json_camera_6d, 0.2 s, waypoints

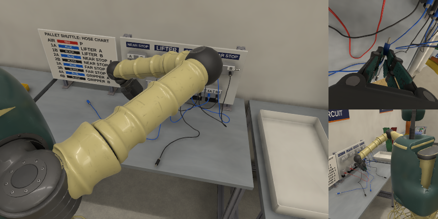R -88 -15 1171, 55 69 48, 81 -29 -50, 13. Base. Camera 1665, 3 -76 -65
{"arm": {"position": [-0.088, -0.015, 1.171], "rotation": [0.205, -0.667, 0.716, 0.813, -0.291, -0.504], "gripper": 0.013}, "base": [0.000, 0.000, 0.000]}

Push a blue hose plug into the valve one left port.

{"arm": {"position": [-0.054, -0.050, 1.216], "rotation": [0.195, -0.668, 0.718, 0.808, -0.306, -0.504], "gripper": 0.000}, "base": [0.000, 0.000, 0.000]}
